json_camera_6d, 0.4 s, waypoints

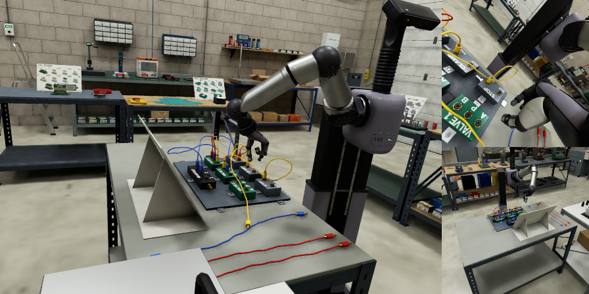R 121 40 1075, -10 94 33, 94 -1 33, 11, tips 12 23 105, 12 56 105, 5 36 62, -8 34 55. Base. Camera 503, 8 -95 -29
{"arm": {"position": [0.121, 0.040, 1.075], "rotation": [-0.316, -0.346, 0.884, 0.943, -0.013, 0.332], "gripper": 0.011, "thumb": [0.012, 0.023, 0.105], "index": [0.012, 0.056, 0.105], "middle": [0.005, 0.036, 0.062], "ring": [-0.008, 0.034, 0.055]}, "base": [0.000, 0.000, 0.000]}

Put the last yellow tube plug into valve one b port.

{"arm": {"position": [0.103, 0.096, 0.974], "rotation": [-0.065, 0.218, 0.974, 0.996, 0.074, 0.050], "gripper": 0.011, "thumb": [0.012, 0.023, 0.105], "index": [0.012, 0.056, 0.105], "middle": [0.005, 0.037, 0.062], "ring": [-0.008, 0.034, 0.056]}, "base": [0.000, 0.000, 0.000]}
